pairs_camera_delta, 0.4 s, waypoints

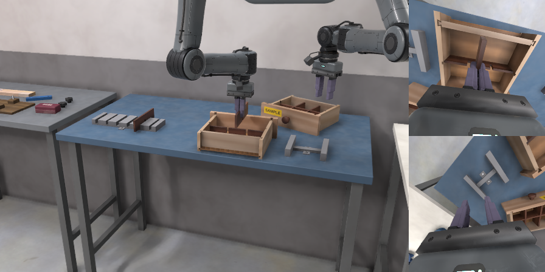R 432 -149 1501, 1 93 37, -63 -29 72, 36. L 137 -87 1611, 1 93 36, -95 -11 30, 7. Base. Camera 654, -1 -93 -37

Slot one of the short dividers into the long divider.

R: position x=+0 y=+0 z=+0 | L: position x=+16 y=+9 z=-5 rotation rx=+0.1 ry=+0.1 rz=-0.1 grip=-7
